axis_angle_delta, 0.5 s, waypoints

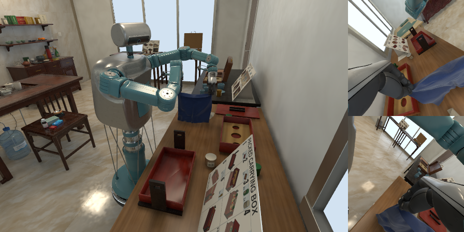R 334 141 236, -1 0 -100, 0 100 0, 0, tips 14 40 125, 23 45 124, 4 48 126. L 554 141 237, 0 -1 -100, -26 96 -1, 0, tips 12 -39 124, 22 -44 123, 4 -48 125. Base. Camera 627 -995 664, -25 85 -47, 96 27 -3

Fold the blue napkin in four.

right position: 0.0 0.4 0.2; rotation: 0.48 -0.52 0.71 0.7; thumb: 0.3 2.3 -1.0; index: -0.4 -1.2 -0.6; middle: 0.1 -0.8 -0.4
left position: 0.1 0.4 0.2; rotation: 0.56 -0.02 -0.83 0.2; thumb: 0.5 -2.1 -0.9; index: -0.3 0.9 -0.5; middle: 0.1 0.6 -0.3
base: 0.0 0.0 0.0
